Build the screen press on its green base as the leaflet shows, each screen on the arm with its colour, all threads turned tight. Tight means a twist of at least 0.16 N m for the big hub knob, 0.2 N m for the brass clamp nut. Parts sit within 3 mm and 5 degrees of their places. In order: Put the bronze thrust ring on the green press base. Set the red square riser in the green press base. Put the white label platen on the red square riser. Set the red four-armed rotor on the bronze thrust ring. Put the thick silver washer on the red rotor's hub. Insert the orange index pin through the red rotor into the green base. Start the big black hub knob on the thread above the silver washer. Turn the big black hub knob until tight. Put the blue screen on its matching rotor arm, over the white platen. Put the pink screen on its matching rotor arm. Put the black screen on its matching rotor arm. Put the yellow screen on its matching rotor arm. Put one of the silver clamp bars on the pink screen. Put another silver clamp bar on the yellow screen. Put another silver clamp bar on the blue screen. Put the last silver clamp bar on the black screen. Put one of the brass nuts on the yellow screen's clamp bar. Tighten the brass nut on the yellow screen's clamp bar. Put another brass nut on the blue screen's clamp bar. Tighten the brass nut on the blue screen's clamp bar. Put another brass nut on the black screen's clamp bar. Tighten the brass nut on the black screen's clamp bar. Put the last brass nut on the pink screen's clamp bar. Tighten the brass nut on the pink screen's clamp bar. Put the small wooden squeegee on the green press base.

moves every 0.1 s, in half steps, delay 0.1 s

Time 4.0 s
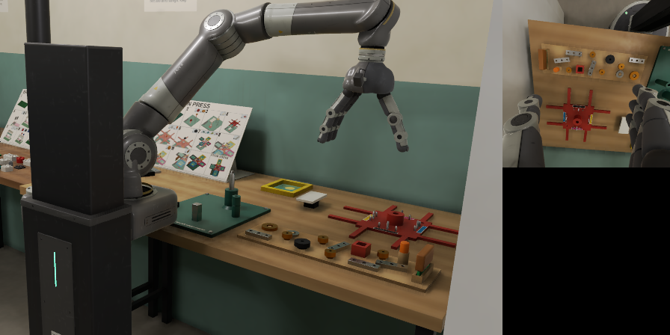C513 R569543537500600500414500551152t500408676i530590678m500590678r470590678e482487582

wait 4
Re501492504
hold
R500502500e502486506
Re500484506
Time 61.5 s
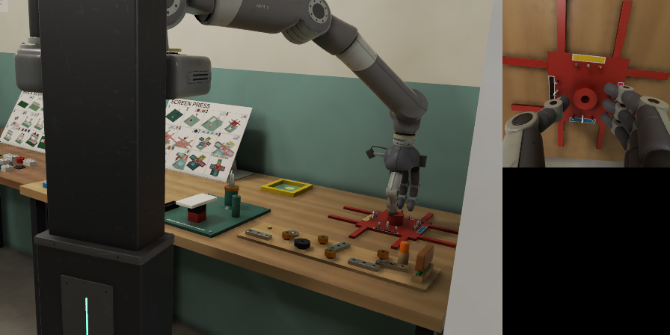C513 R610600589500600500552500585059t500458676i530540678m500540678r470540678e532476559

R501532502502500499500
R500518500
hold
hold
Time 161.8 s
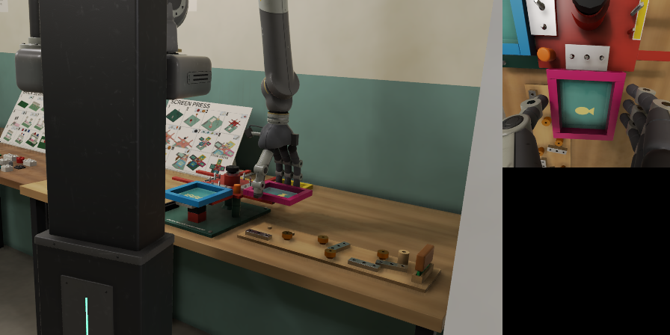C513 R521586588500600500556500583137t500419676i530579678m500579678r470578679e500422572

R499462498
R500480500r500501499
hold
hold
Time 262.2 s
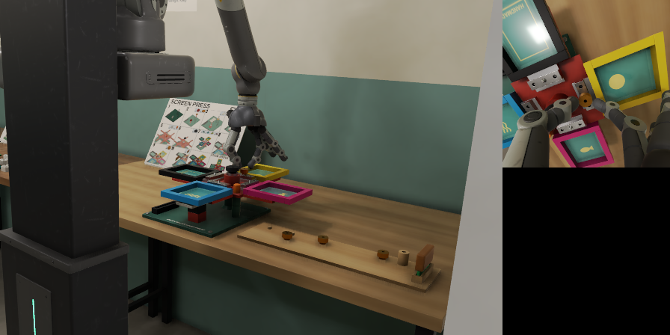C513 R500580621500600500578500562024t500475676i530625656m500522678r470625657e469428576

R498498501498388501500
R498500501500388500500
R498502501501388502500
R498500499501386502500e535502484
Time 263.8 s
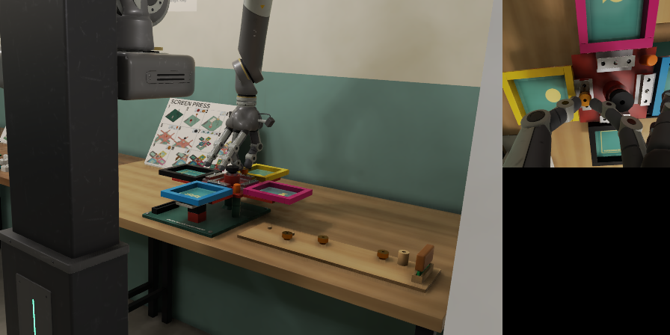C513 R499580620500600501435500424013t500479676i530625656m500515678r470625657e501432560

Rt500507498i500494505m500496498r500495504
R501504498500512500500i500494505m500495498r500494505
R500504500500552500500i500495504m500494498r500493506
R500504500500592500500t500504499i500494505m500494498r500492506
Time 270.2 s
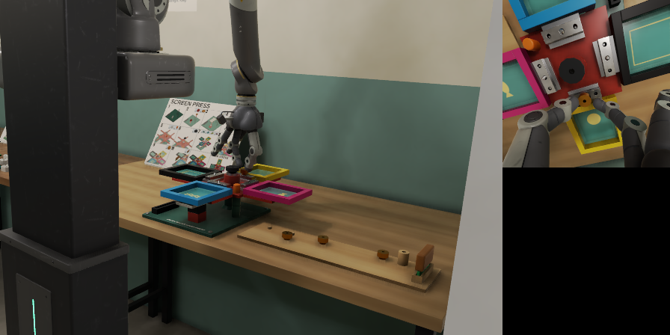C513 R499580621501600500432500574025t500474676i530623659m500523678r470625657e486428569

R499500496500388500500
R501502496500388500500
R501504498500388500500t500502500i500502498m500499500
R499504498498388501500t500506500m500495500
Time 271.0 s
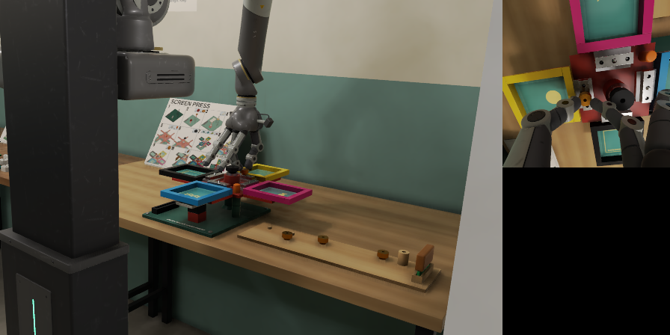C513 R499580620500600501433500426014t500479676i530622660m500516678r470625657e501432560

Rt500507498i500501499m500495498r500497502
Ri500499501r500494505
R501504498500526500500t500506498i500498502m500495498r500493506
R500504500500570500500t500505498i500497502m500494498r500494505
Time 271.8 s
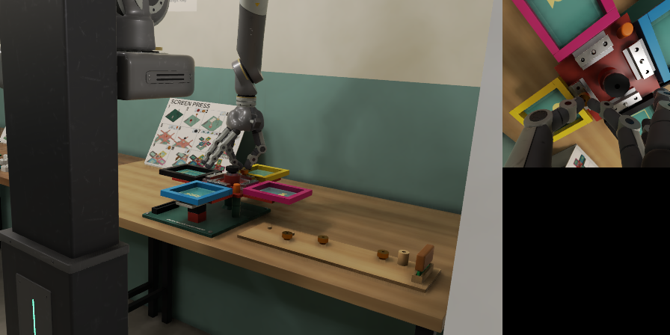C513 R499580620500600501402500478004t500485674i530617664m500512677r470613666e496430563

R501504502500618500500t500506498i500493505m500489496r500494504
R502504501500618500500i500492505m500488495r500493504e457494525
R502504499500618500500t500507497i500492505m500487494r500496502
R502504499500618500500i500494503r500496502
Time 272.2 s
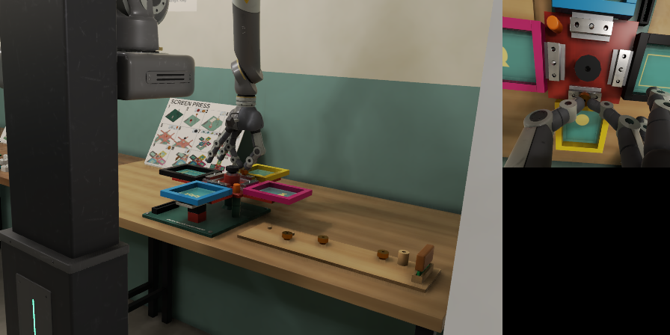C513 R499580621501600500421500561003t500485674i530608670m500512677r470605672e488428568

R502504499500618500500i500495502r500495502
R501504498500618500500i500496502r500495503
R501504498500618500500i500495502r500495502
R501504498500618500500i500495502r500496502
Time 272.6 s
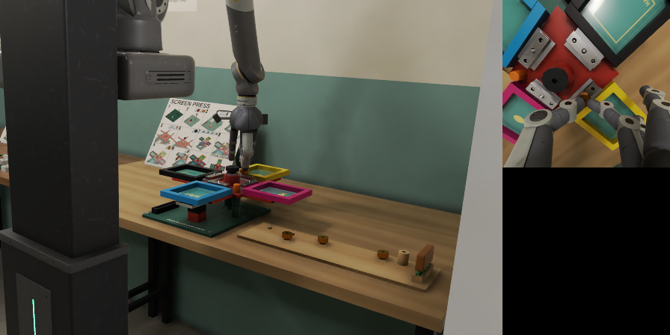C513 R500580621501600500497500600003t500485674i530600674m500512677r470599674e479428573

R501504496500618500500
R499504496500618500500
R499504496500618500500
R497504497500618500500e447512524
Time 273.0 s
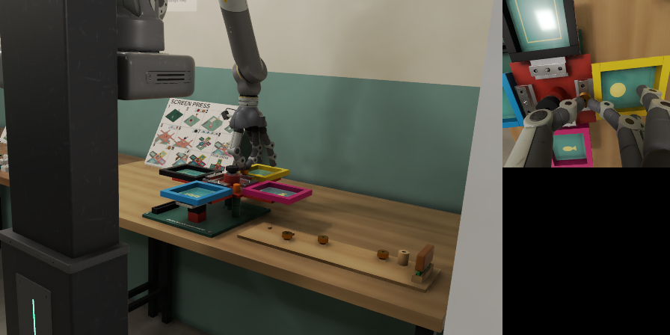C513 R501580621500600500576500565003t500485674i530595676m500512677r470595676e471428576

R497504497500618500500
R497504497498616501500
R495504497498616501500
R495504497500618500500
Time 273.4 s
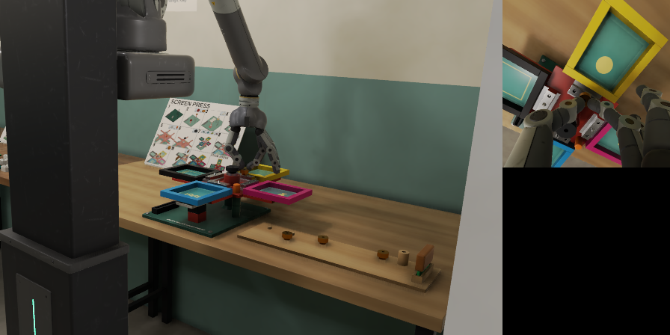C513 R501580620499600500598501483003t500485674i530595676m500512677r470595676e460431581

R495504497500618500500
R494504500500618500500
R494504500499618498500
R494504502499618498500
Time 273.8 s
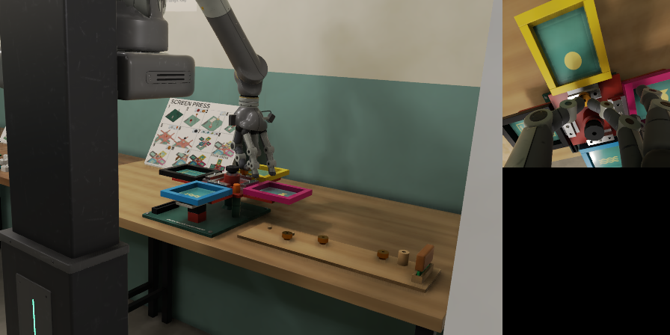C513 R500580620499600500549501413003t500485674i530595676m500512676r470595676e449435584

R494504502500618500500
R497504503500614500500
R497504503500612500500m500488495r500501499
R499504502500610500500t500502499i500510495m500494497r500510495
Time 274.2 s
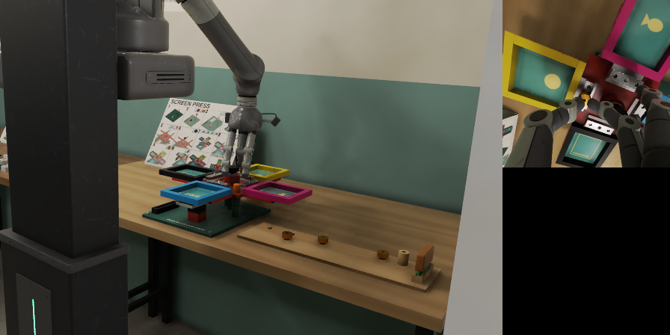C513 R500580620500600501464500407004t500485674i530595676m500512676r470595676e437442587

R495504506500602500500t500495501i500517491m500505500r500517491
R493504506500564500500t500492501i500522487m500510501r500522487
Rt500491502i500516489m500512502r500516489
R502504501502504499500t500491502i500513490m500507502r500512491
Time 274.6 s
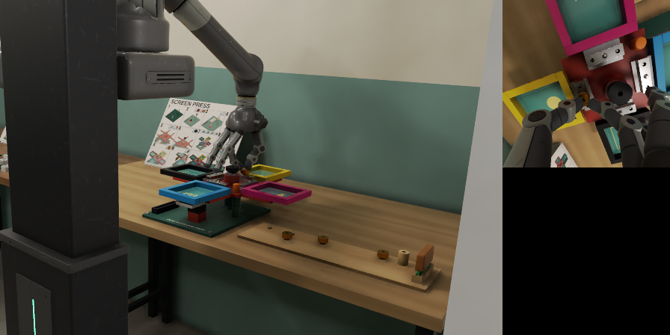C513 R499580620500600500414500450010t500482674i530612667m500515677r470611668e430448588

Rt500491502m500503501r500508493
R501502504t500491502
R501500504500496500500t500490502m500504500r500503497
R502494501500458500500t500492501
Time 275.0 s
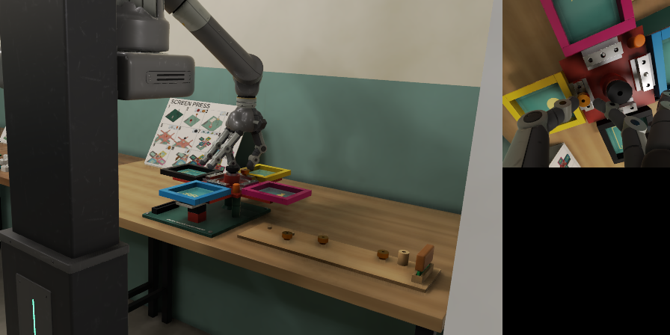C513 R499581620500600500413500451025t500474676i530625657m500522678r470622659e430449588

R504488501500416500500t500498500
R503490497500394500500t500502499m500504500
R503496497502388499500t500504499
R503500497502386499500m500506501
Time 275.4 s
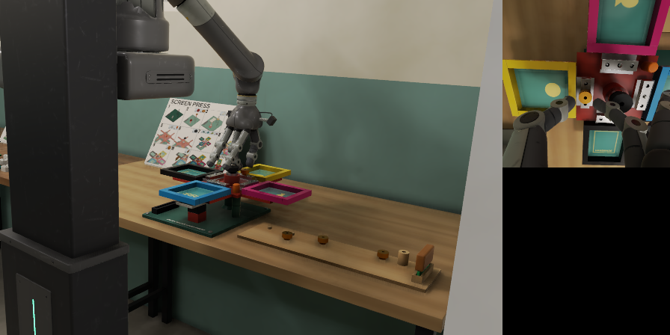C513 R499579621500600500450500413030t500469676i530625657m500522677r470622659e435443587

R502500501500388500500
R502498501500388500500m500500501
R502498501501388502500m500499500
R502498501501390502500
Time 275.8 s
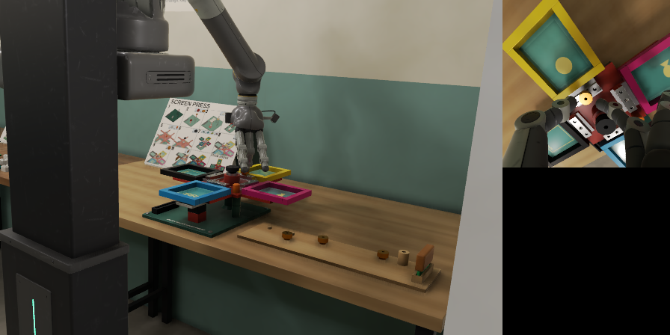C513 R500579620500600500535500406033t500471676i530625657m500527678r470622659e446435585

R501498502500390500500
R501500502500388500500
R500500500500392500500
R502512499501440502500
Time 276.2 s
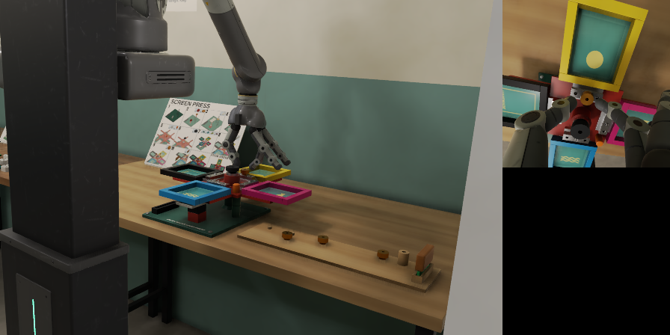C513 R500579620500600499594500467032t500471676i530625657m500526678r470622659e457430581

R500528500501498502500t500502500m500498500r500503497
R498526501500516500500t500505500m500495500
hold
Rt500505500m500495500r500503497
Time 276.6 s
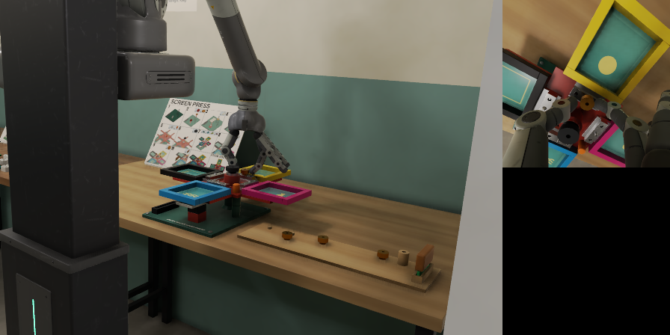C513 R500584621500600499599500487028t500473676i530625657m500525678r470622660e461433581

Rt500505500m500501500
Rt500501500m500499500
Rt500508497i500498501m500486495r500502498
Rt500517493i500495504m500470487r500499501
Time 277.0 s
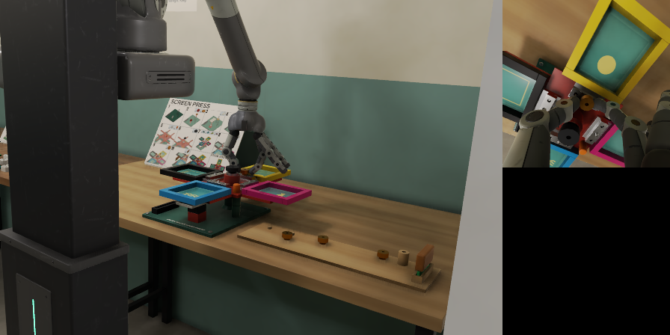C513 R500583621500600500599500486024t500477676i530625657m500524678r470621660e461433581

Rt500526488i500492506m500459478r500495504
Ri500493505r500493505
Rt500526488i500495504r500492506
Ri500498501r500492505
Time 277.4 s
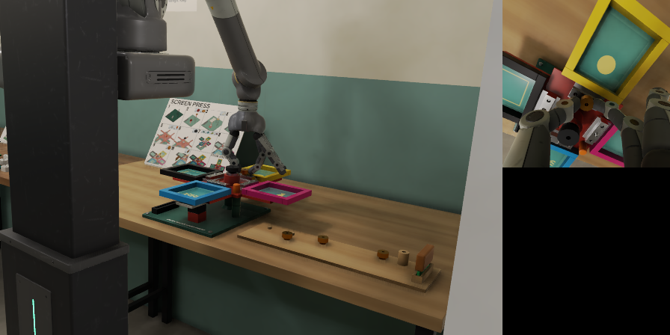C513 R500584620500600500599500486019t500479675i530611668m500521677r470615665e461433581

Rr500492505
Ri500500499r500493504
Rr500492504
hold
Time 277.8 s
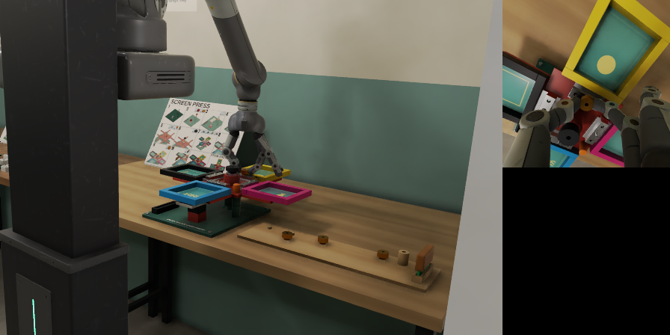C513 R500584621500600500599500486019t500479675i530604673m500521677r470606671e461433581

Ri500505497r500493503
Rr500493503
hold
hold
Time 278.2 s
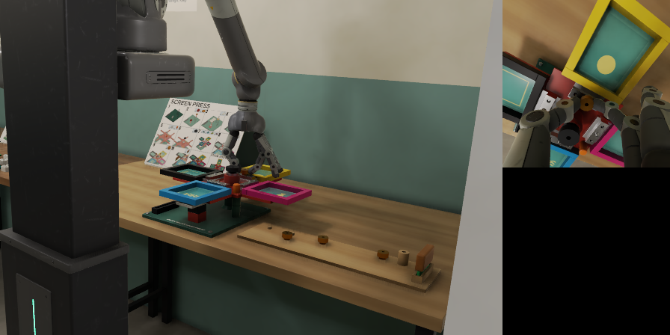C513 R500584621500600500599500486019t500479675i530606672m500521677r470597675e461433581

R500496500500516500500
R499496498500532500500
R499498498500538500500
R500498500500538500500
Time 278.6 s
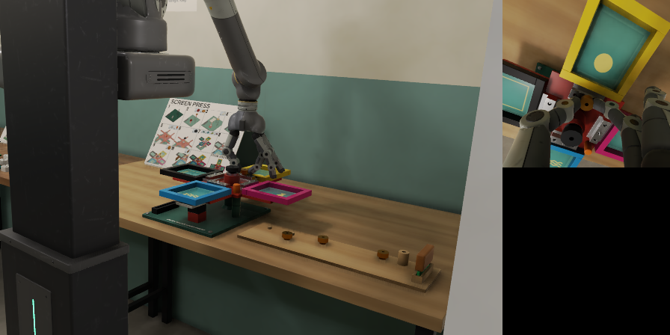C513 R500584620500600500597500474018t500479675i530608670m500521677r470595676e459433582

R500498500500538500500
R499498498500538500500
R498498499500528500500
R498498499500518500500
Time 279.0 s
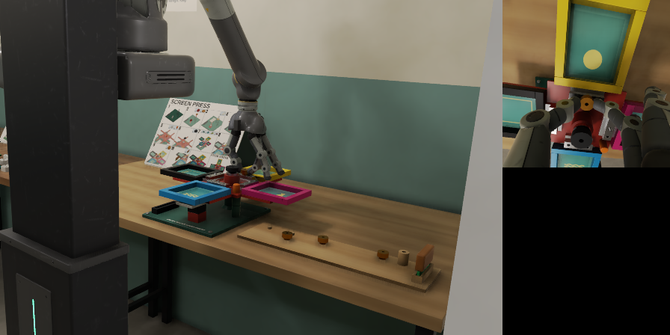C513 R500583620500600500585500447018t500479675i530608670m500520677r470595676e456434583

R499498498501514502500
R500498500501514502500
R500498500500514500500
R500500500500498500500
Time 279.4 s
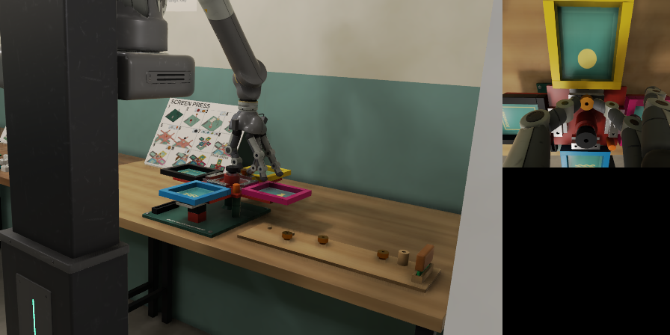C513 R500583620499600500578500438018t500479675i530608670m500520677r470595676e455435584

hold
hold
hold
hold
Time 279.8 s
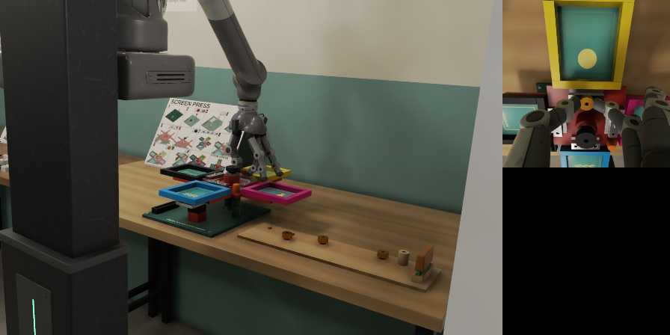C513 R500584620499600500579500439018t500479675i530608670m500520677r470595676e455435584

R500498500500516500500
R500496500502532499500
R500498500502538499500
R500498500500538500500
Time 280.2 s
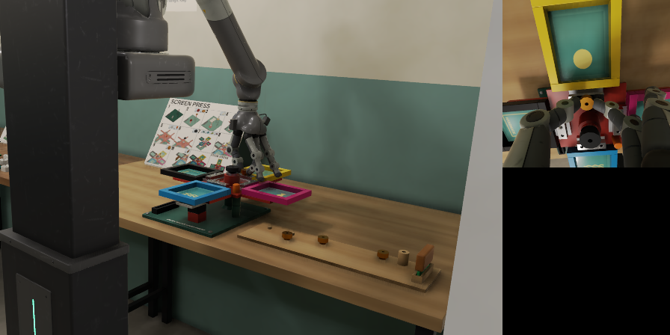C513 R500583620500600500569500428018t500479675i530608670m500520677r470595676e453435584

R499498498500538500500
R498498499500534500500
R498498499500522500500
hold
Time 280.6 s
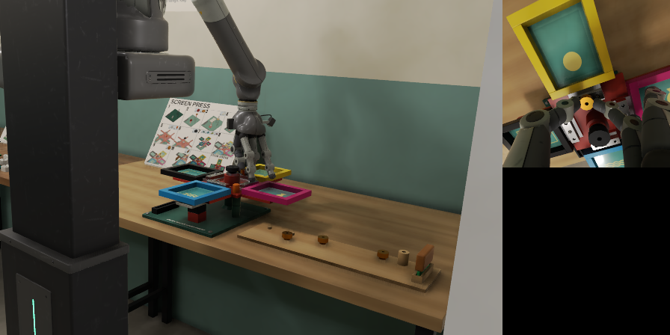C513 R500583620500600500549500413018t500479675i530608670m500521677r470595676e450437585

hold
Rt500519492m500470487
Rt500507498m500489497
Rt500499500m500501500
Rt500498500m500502500
Rt500497499m500502499
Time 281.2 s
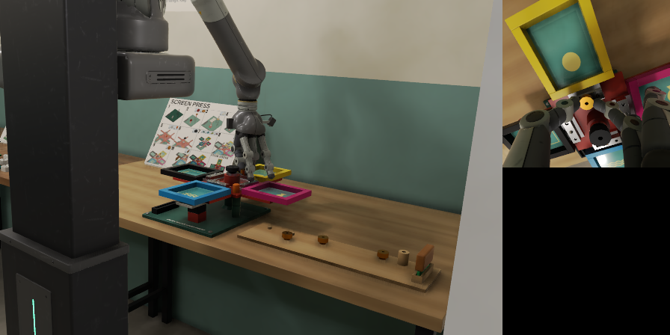C513 R500583620500600500548500412021t500478676i530608670m500522678r470595676e449437585

Rt500496499m500503499
Rt500497500
Rt500497500i500501499r500502499
R502494499t500497501i500508494m500502501r500514492
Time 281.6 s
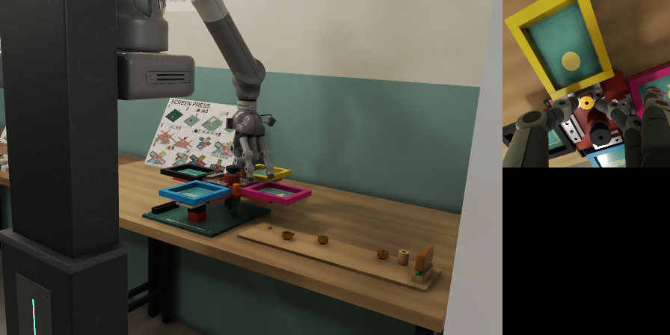C513 R500583620500600500547500412028t500474675i530608670m500526677r470595676e449437585

R507466494500496500500t500497501i500511492r500520489
R514442483500492500500t500497501i500510492r500518490
R535454456500482500500t500498500i500506495m500501500r500513491
R557484431500474500500i500508494r500511492
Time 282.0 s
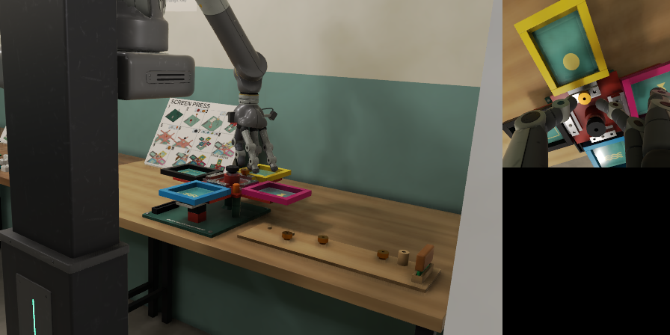C513 R501576619500600500550500413033t500471676i530615665m500527678r470613666e449431583

R570502419498472501500i500508493r500508493
R572508417499472502500
R568508418501472502500r500502498
R568508418500472500500i500502499
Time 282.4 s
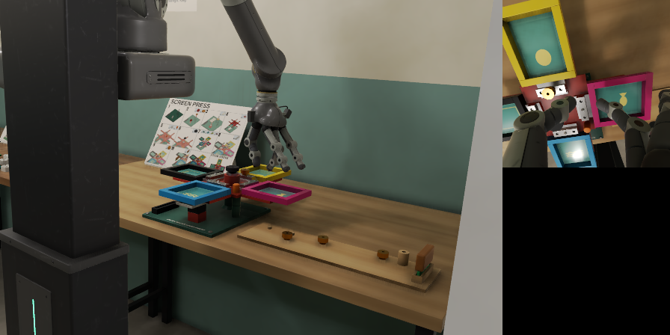C513 R516575602500600500567500426035t500470676i530623658m500528678r470623658e464425577

R570508417500472500500
R570508419500472500500
R568510418500472500500
R568510418500472500500
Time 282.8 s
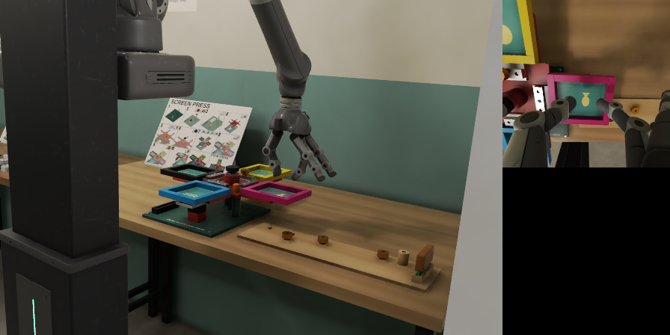C513 R531577584500600500582500443035t500470676i530625657m500528678r470624657e483423568

R568510418500472500500
R570508417500472500500
R568508418500472500500
R568508420500472500500
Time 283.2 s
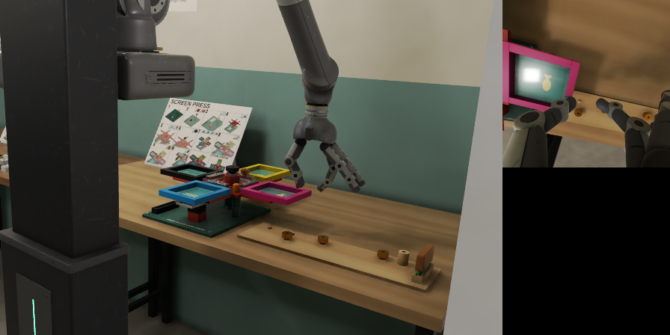C513 R547579566500600500593501462035t500470676i530625657m500528678r470624657e499424556

R568510420499472498500
R570510417499472498500
R568510418500472500500
R570508417500472500500
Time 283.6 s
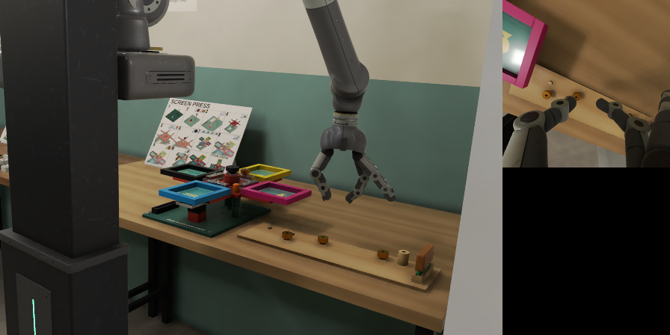C513 R562582548500600500599500484035t500470676i530625657m500528678r470624657e513427543

R570510419500472500500
R566516420500472500500
R559536431499472498500
R546554443499474498500
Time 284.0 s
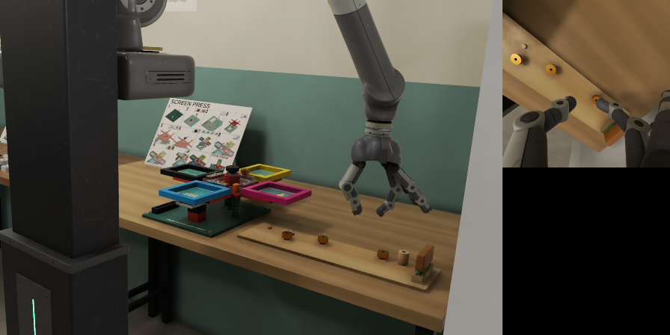C513 R578584531499600500600501507035t500470676i530625657m500528678r470624657e524433529

R526558467500482500500r500501500
R510548491501490498500
R501528502501494498500
R498508501499498498500
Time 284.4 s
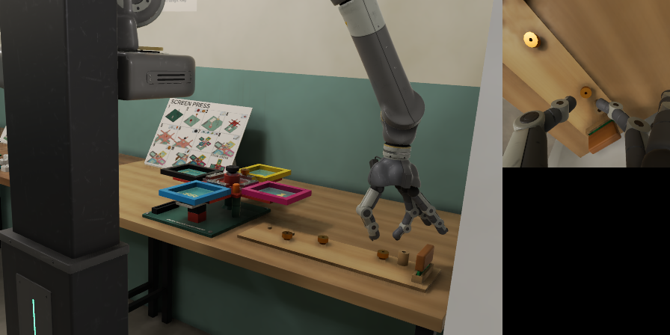C513 R584596523499600500598501521035t500470676i530625657m500528678r470625657e531444522

hold
hold
R499522502
R499542504500498500500
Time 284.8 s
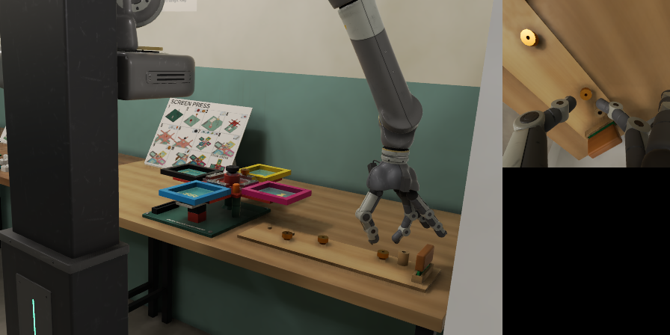C513 R584597523500600500597500522035t500470676i530625657m500528678r470625657e531445522

R501544502
R501532502
R498518501
hold
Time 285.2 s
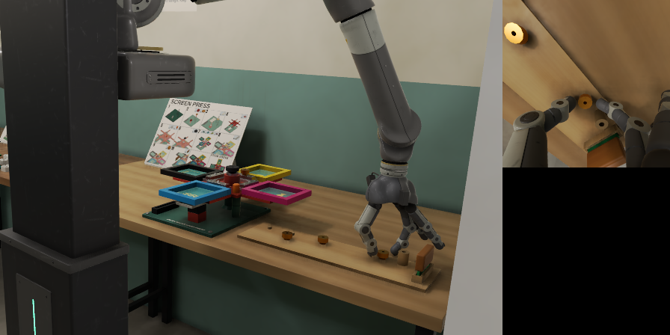C513 R584606523499600500597501523035t500470676i530625657m500528678r470625657e533452522

hold
Rt500504500m500496500
Rm500495500
Rt500505500
Rt500504500m500495500
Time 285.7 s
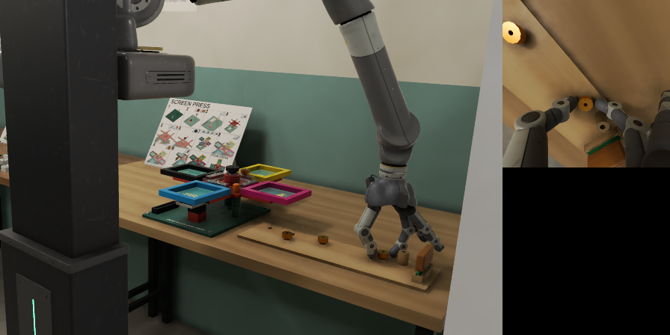C513 R584606523500600500597500523030t500472676i530625657m500525678r470625657e533453522

Rt500505500m500495500
Rt500499500m500499500
Rt500503499i500499501m500494498r500498502
Rt500508497i500495504m500488495r500494505
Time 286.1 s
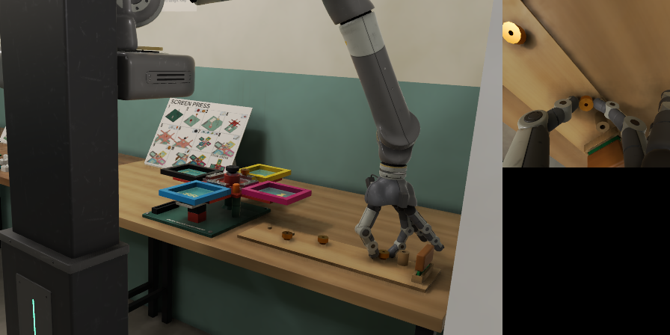C513 R584606523500600500597500523025t500475676i530625657m500522678r470625657e533452522

Rt500512496i500492506m500483493r500493506
R500494500i500493506r500492506
R500488500t500511496i500492506r500492506
R500484500i500492506r500492506
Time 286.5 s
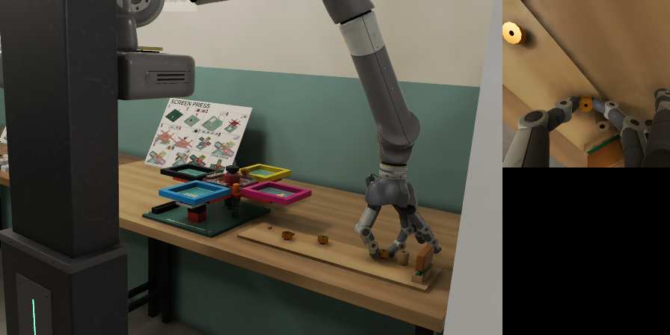C513 R584605523500600500597500523021t500476675i530618663m500521677r470616664e533452522

R498482501i500492506r500492505
R500478500i500492505r500492505
R500478500i500492505r500492505
R500486500i500495503r500492505
